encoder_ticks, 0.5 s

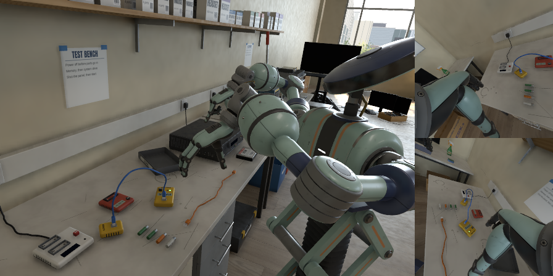R joints 69 125 -42 137 108 -66 21, 297 -428 1110, 0 0 -100, 100 0 0, 72, tips 15 -12 123, 16 105 124, 6 44 75, -10 40 69. L joints 102 17 -74 107 68 -104 84, 498 -16 1110, 0 0 -100, -100 0 0, 96, tips 15 12 123, 21 -106 124, 4 -106 125, -13 -107 122. Torso joints 355. Camera 734 639 1460, -32 -88 -35, -95 32 7
2831,3474,1574,3603,3279,1303,2292,72,15,-12,123,16,105,124,6,44,75,-10,40,69,3206,2243,1206,3270,2822,863,3003,96,15,12,123,21,-106,124,4,-106,125,-13,-107,122,355

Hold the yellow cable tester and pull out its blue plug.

2831,3474,1574,3603,3279,1303,2292,71,15,-12,123,16,106,124,6,43,74,-10,41,66,3206,2243,1206,3269,2822,863,3003,76,73,-49,108,25,-134,107,4,-130,119,-14,-123,116,355
